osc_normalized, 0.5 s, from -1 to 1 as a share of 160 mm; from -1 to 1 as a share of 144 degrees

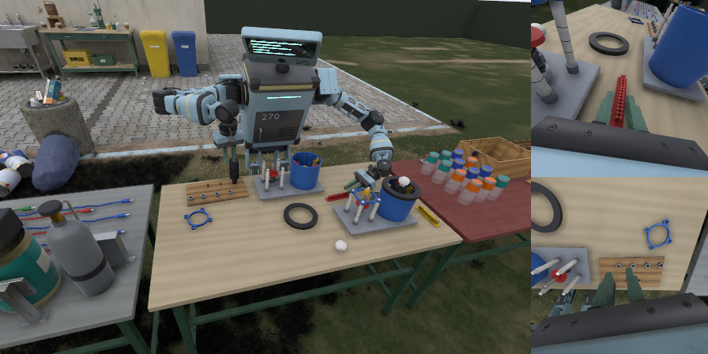R 414 -309 270, 1 0 -100, 25 -97 0, 23. L 460 275 54, 7 -88 -46, -100 -8 0, 23. Base. Camera 1294 -402 833, -77 22 -59, 24 97 4

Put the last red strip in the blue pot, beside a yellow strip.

[0.000, 0.000, 0.000, 0.000, 0.000, 0.000, 0.59, -0.041, 0.012, -0.135, 0.000, 0.000, 0.000, 0.42, 0.000, 0.000, 0.000]
